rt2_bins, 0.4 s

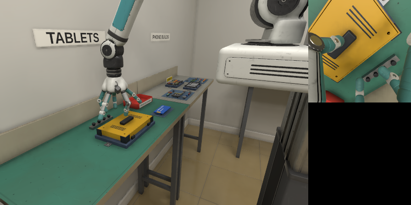R 578 71 98, 0 0 -100, 99 -15 0, 79, tips 0 -54 147, 113 -37 129, 26 36 145, -25 35 145, -113 -37 129. Base. Camera 105 640 401, 43 -83 -35, -89 -46 1

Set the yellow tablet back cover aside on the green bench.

0 118 124 127 128 128 139 178 128 139 123 128 128 128 122 120 120 133 121 121 128 128 128 128 128 128
